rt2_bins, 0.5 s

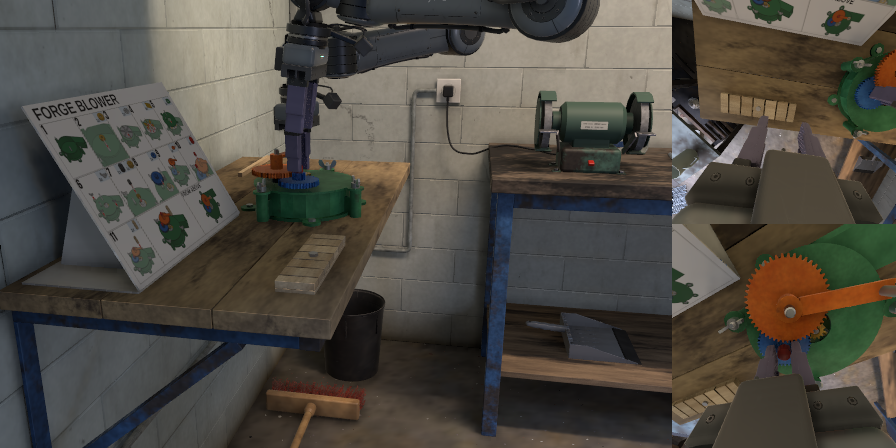R 348 33 955, 0 -1 -100, -14 -99 1, 22. L 261 243 1070, 13 1 -99, 9 -100 0, 44. Base. Camera -130 1231 1217, 30 -91 -29, -95 -32 0

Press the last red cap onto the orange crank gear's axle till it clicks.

0 128 127 134 128 128 128 166 128 128 128 128 128 128 135 128 128 128
